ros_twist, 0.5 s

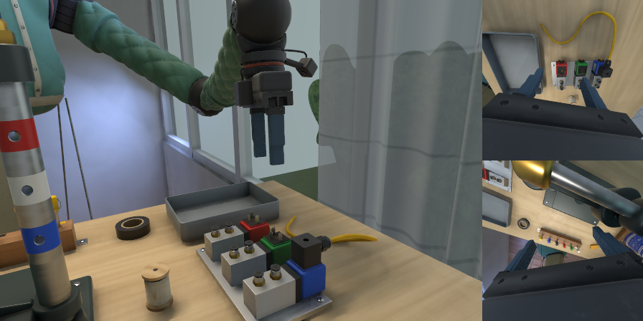R 658 -318 328, 0 0 -100, 0 -100 0, 110. L 878 -10 156, 5 -7 -100, 68 -73 9, 72. Camera 1074 -449 274, -47 84 -26, 88 48 -5

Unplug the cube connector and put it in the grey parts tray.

right_twist: {linear: {x: -0.001, y: -0.001, z: 0.000}, angular: {x: 0.00, y: 0.00, z: 0.00}}
right_gripper: {position: 0.110}
left_twist: {linear: {x: 0.146, y: -0.156, z: -0.015}, angular: {x: 0.10, y: 0.12, z: 0.36}}
left_gripper: {position: 0.056}
